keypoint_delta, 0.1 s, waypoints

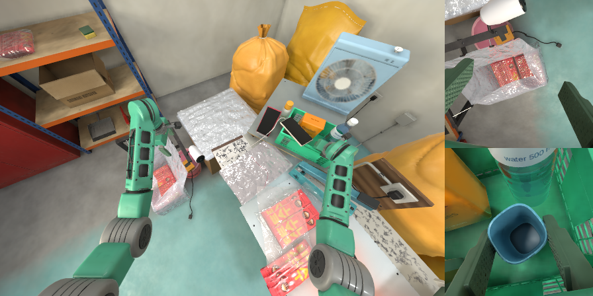R 523 693 349, 34 79 52, 84 0 -54, 54. L -254 636 335, 4 100 4, 2 4 -100, 104. Base. Camera 761, 0 90 44, 100 0 0

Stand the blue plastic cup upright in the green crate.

R500503500508499496492499506 L500499500 B500500500
